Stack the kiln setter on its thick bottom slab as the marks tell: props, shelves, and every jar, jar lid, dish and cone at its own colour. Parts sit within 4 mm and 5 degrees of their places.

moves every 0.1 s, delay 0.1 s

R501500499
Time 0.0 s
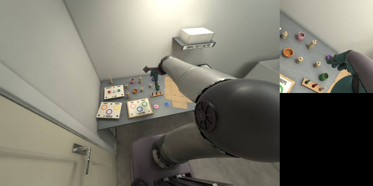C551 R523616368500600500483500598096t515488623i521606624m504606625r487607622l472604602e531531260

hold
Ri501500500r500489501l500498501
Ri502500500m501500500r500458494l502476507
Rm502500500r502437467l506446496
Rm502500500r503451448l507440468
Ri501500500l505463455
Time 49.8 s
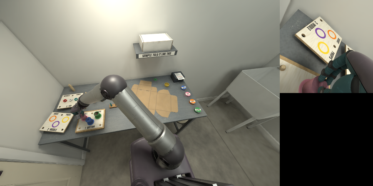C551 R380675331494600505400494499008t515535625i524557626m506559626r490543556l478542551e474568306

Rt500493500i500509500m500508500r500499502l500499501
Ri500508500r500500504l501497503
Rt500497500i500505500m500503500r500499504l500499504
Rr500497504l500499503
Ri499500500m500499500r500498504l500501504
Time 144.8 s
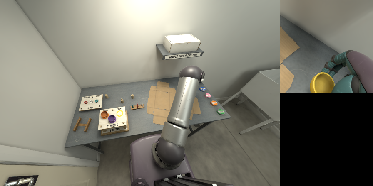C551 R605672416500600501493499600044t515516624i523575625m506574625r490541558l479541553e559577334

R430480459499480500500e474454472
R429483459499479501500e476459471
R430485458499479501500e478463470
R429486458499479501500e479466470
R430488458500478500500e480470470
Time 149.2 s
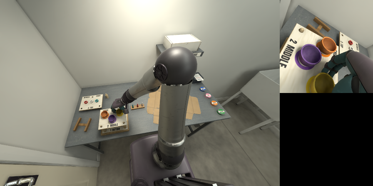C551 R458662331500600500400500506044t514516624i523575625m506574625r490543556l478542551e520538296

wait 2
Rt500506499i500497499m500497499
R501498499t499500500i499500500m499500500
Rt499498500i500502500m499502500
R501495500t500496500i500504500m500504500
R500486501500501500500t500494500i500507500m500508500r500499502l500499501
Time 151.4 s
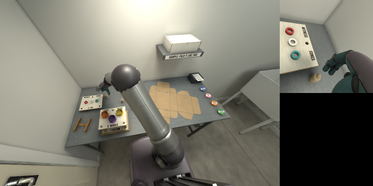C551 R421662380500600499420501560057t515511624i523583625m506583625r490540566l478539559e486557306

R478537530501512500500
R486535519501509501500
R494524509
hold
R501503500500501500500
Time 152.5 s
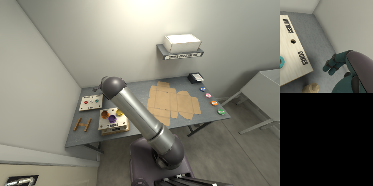C551 R413676391500600500430500571055t515512624i523581625m506582625r490540566l478539559e472574311

R502524499i500495500m500495500
R501528500t500499500i501500500m500499500
R501526500t501510499i500495500m500496500r500500499l501500499
R501522500501500501500t500503500i500498500m500497500r500500501l501500500
R501514499t501514498i499492499m500493499r500500499l500500499
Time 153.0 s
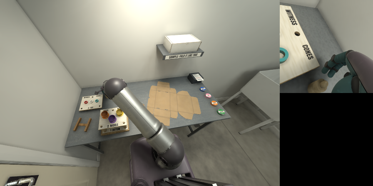C551 R413687391500600500430500571039t515521624i524575625m506576625r490540566l479539559e472580315

Rt500497500i500501500m500500501r500500501l500500501
hold
hold
Rm500501500
hold
Rt500504500i500495500m500494499
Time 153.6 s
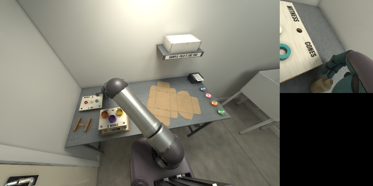C551 R414689391500600500430499571042t515518624i524576625m506575626r490540567l479539560e472581316

hold
Ri500495500m500495500
Rt500503500i500495500m500496500
Ri500496500m500496500
Rt500503500i500495500m500495500
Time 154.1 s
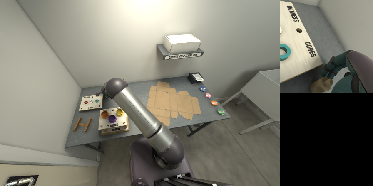C551 R414689391500600500430499571029t515523624i524567625m506567625r490540567l479539560e472581316

Rt500503500i500495500m500495500
Rt500503500i500495500m500495500
Rt500503500i500495500m500495500
Rt499499500i500495500m500495500
Rt500503499i500499499m500499499r500500499
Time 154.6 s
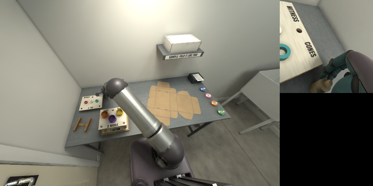C551 R413689391499600500430499571021t515525624i524561626m506561626r490540567l479539560e472581316

Rt500509498i499498499m500498498r500500497l500500498
Rt501516496i499496498m500496497l501500497
Rt501514497i499494498r500500497
R501491499500499500500i499493498m500493498r500500497l501501497
R502478498500498500500r500500497
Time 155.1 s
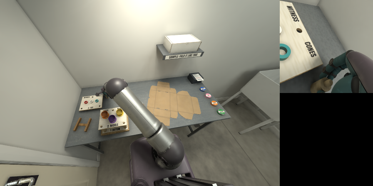C551 R414689391500600500430499571019t515527624i524562625m506561625r490540563l479539557e472581316

R504462494500494500500r500500497l500500498e508477490
R508449487500490500500t501513497r500500497l500500498
R513444478500485500500
R519445468500482500500r500501497l500501498
R524451460500479500500
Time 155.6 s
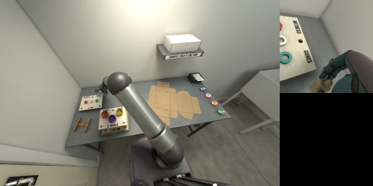C551 R417670385500600501420499559019t515527624i524561625m507561625r490540558l479540553e481565312

R527458454500478500500
R529465450499477500500r499501499l500501499
R531471446499477500500e541465483
R532476444499477500500
R533480443499478500500t502513497r500502499
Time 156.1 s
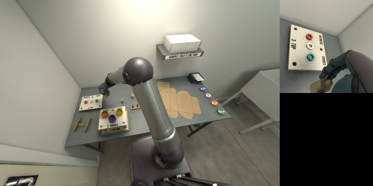C551 R428655365499600501405499531019t515527624i524561625m507561625r490541557l478541552e500548306

R533485442499479499500
R534491442499480499500
R531498446500483500500
R526507456500487500500
R518510470499492500500
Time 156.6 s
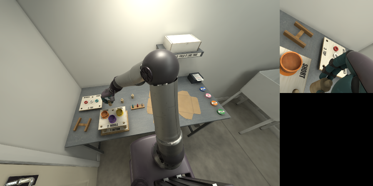C551 R440652344500600501400499506019t516527624i524561625m507561625r490543556l478541551e511541298

hold
R504503494
hold
hold
hold
R500506500
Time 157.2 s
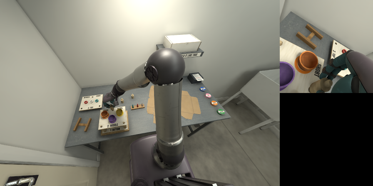C551 R443654338500600500400500501019t516527624i524561625m507561625r490543556l478541551e514540298

R500513500
R500516500
R501514500
R501508499
hold
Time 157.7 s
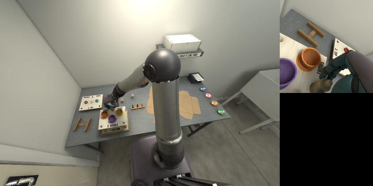C551 R443659339500600499400500501019t516527624i524561625m507561625r490543556l478541551e513542301

hold
R501500499
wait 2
Rt500507498i500497499m500497498
R501499499t499500500i500499500m500499500
Rt500498500i500502500m500502500
R501496499t500496500i500504500m500504500
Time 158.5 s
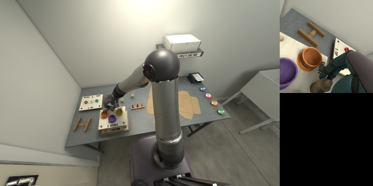C551 R443660339500600500400500501020t516526624i524561625m507561625r490543556l478541551e513542302

R502486499t500492500i500512500m500513500r500499502l500499502
R503473501r500500504l500499504
R509463510t499498500i500506500m500507500r500499503l500499503e506488476
R517460522r500498506l501498503e507490480
R527468536l501498503
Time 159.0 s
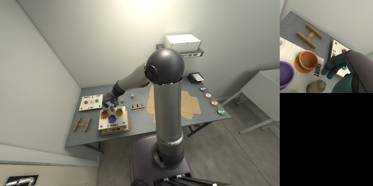C551 R443653339500600500400500501040t516518624i524573625m507574625r490542559l478540555e514540297

R533480545t500501500r500499505l501499503
R537492550500500500500r500500502
R538500552r500500502l500500502
R538507551
R538513551
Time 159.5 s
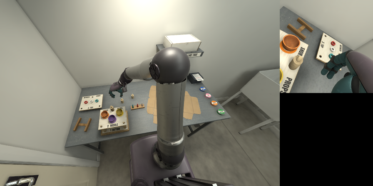C551 R456645357500600500400500501038t515520624i524573625m507573625r490540565l479539558e517540299

R537519549
R536524548l500501500
R534531545
R531537541
R527545534e504534539
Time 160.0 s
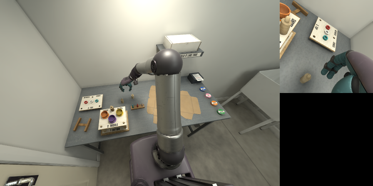C551 R472655380500600500400500501038t515520624i524573625m507573625r490540566l478539559e521551318

R522549528e503535537
R515548518
R508542510
R503527503
R502513501
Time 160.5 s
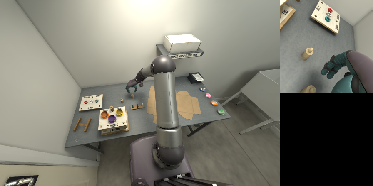C551 R479673389500600499400500501038t515520624i524573625m507573625r490540566l478539559e522562329

hold
hold
hold
R500507499
R500515499
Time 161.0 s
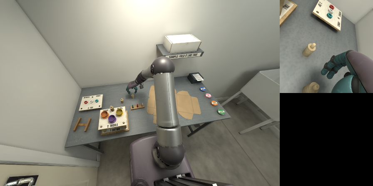C551 R479676390500600500400500501038t515520624i524573625m507573625r490540566l478539559e522565331

R500524499
R501527499
R501527499
R501523499
R500515499
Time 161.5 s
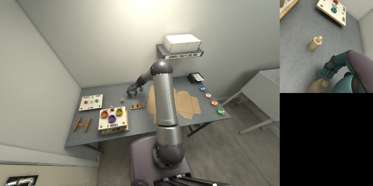C551 R479686390500600500400500501038t515520624i524573625m507573625r490540566l478539559e523570335

hold
hold
hold
Rt500505500i500495500m500495500
hold
Ri500495500m500495500
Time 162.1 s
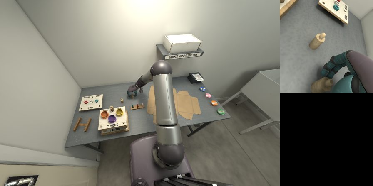C551 R479689390500600500400500501031t515524624i524569625m507570625r490540566l478539559e523572337

Rt500504500i500495500m500495500
Ri500495500m500495500
Rt500504500i500494500m500495500
Rt500504500i500494500m500495500
Rt499500500i500499500m500499500
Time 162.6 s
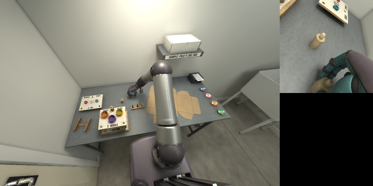C551 R479689390500600500400500501021t515527624i524563626m507564626r490540566l478539559e523572337

Rt500506499i499498499m499498499r500500499
Rt501512497i499496498m499496498r500500497l501500498
R501497499t502515496i499493498m499494497
R501486498500498500500i499493498m500494497r500500497l501501497
R500471496500496500500t501514496i498492498m500493497r500500497e495483488
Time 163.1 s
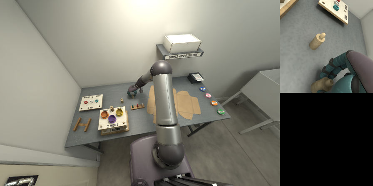C551 R479688390500600500400500500018t515529624i524562626m506563625r490540563l479540557e523572336

R499456489501492500500r500500497l500500498
R497448479500489500500r500500497l500500498
R496447468500485500500
R495450459500483500500r500501497l500501498
R494456452500480500500
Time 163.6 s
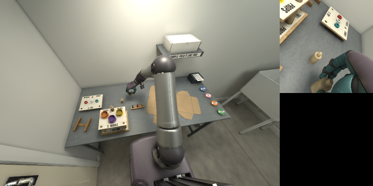C551 R478671383500600500401500487018t515529624i523562626m506563625r490540559l479540554e522561328

R493461447499479500500m500493498r500501498l500501498
R493466443499478500500e497473466
R493470441499478500500
R492474439499478500500r499501499l500501499
R492477438499478500500
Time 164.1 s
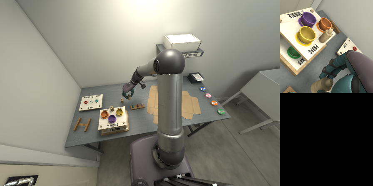C551 R475655361500600501410500457018t515529624i523562626m506562625r490541557l478541552e522548314

R492481437499478500500
R492484436500478500500
R492488436500479500500
R492492435500480500500
R492498435499481500500
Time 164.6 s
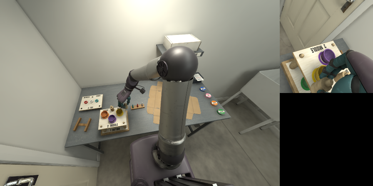C551 R471648332500600501429500429018t515529624i523562626m506562625r490542556l478542551e522538297

R492505438499483500500
R494514450499486500500
R496520466500491500500
R499517482500495500500
hold
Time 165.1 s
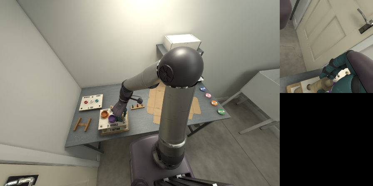C551 R468653313500600500443500418018t515529624i523562626m506562625r490542556l478542551e522537293

hold
hold
hold
R501507500498500500500e494503507
R501513500497500500500
R501517500497500500500
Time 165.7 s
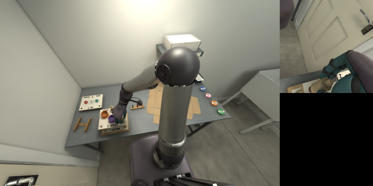C551 R468655312500600499444499417018t515529624i523562626m506562625r490542556l478542551e520538295

R501514500
R501509499
hold
hold
hold
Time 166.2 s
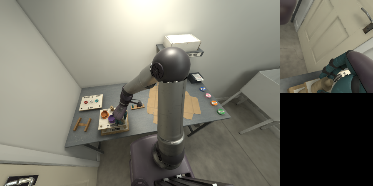C551 R468660312500600497444498417018t515529624i523562626m506562625r490542556l478542551e518540300

hold
Rt500507499i500496499m500496499
R501499500t500499500i500499500m500499500
R501498499t500498500i500502500m500502500
R501496499t500496500i499504500m500504500
R501485499t500492500i500512500m500511500r500500502l500499501
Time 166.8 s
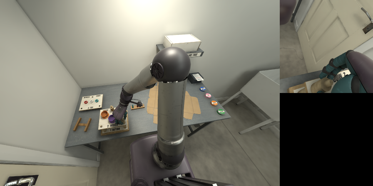C551 R468660312500600497444498417022t515526624i524564626m506564626r490542556l478542551e518540300

R501472501i500510500l501497503
R499459510500503500500t500497500i500506500m500506500r500499506l500499503
R497453521500506500500r500499504l501499505
R493461538500509500500r500500502l501499504
R491475552501510500500r500500502l501499504
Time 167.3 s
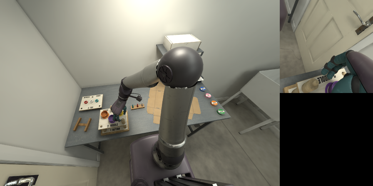C551 R466644318500600497440498420038t515520624i523574626m507574626r490541562l478540557e522536292

R489493561501511500500
R488504564501512500500r500500502
R488513563501513500500r500500502
R488519562501514500500e487524541
R488525560501514500500e486527540
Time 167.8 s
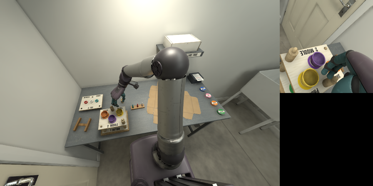C551 R461646344500600498427499432038t515520625i523574626m507574626r490541565l479539559e518544307

R489529558501514500500r500499501e486530540
R489534555502513500500e487533539
R490538552502513500500e488535538
R491544547502512500500e488538537
R493548540501511501500e489539534
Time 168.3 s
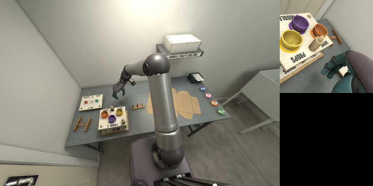C551 R456658366500600499416500446038t515520625i523574626m507574626r490540566l479539559e513555320

R495547529501509501500e491535528
R497542517501507501500e494528521
R499527507501504500500e497517513
R501513502
hold
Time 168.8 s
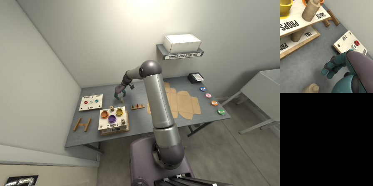C551 R454676376500600499410500455038t515520625i523574626m507574626r490540566l479539559e510568331

hold
hold
R501507499
R501515499
R501524499
R501527500501500500500
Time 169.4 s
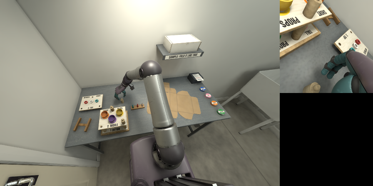C551 R454678376500600500410500455038t515520625i523574626m507574626r490540566l479539559e510570333

R501527499
R501523499
R501515499
hold
hold
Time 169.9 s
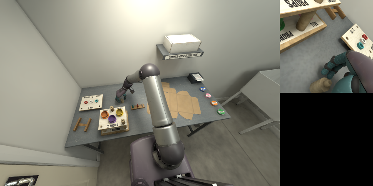C551 R454689376500600500410500455038t515520625i523574626m507574626r490540566l479539559e509576336

hold
Rt500505500i500493500m500494500
hold
Rt500505500i500493500m500494500
Rt500505500i500493499m500494499
Rt500504500i500493500m500494500
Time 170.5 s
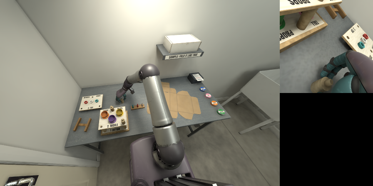C551 R454689376500600500410500456027t515525625i523567626m507568626r490540566l479539559e509576337

Rt500505500i500494500m500494500
Rt500500499i500500499m500495500
Rt501504499i500496499m500498499
Rt501510497i499494498m500497498r500500499l500500499
Rt501514497i499493498m499496498r500500497l500500497
